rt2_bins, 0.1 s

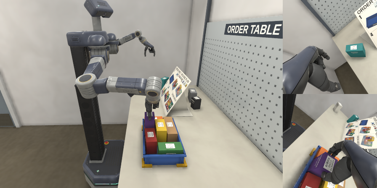R 373 -441 990, 1 1 -100, 1 100 1, 47, tips 15 14 124, 24 76 125, 6 76 125, -10 43 56, -22 42 51. L 422 416 1172, 0 0 -100, -100 5 0, 51, tips 15 -1 124, 15 -92 126, 6 -44 74, -10 -40 66, -21 -40 59. Base. Camera 336 -1151 1421, -1 92 -40, 100 0 -2

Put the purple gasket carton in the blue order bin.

0 128 128 120 128 128 128 169 128 128 128 128 128 128 128 128 128 128 128 128 128 128 128 128 128 128 128 128 128 119 128 128 128 128 128 128 128 128 128 128 128 128 128 128 128 128 128 128
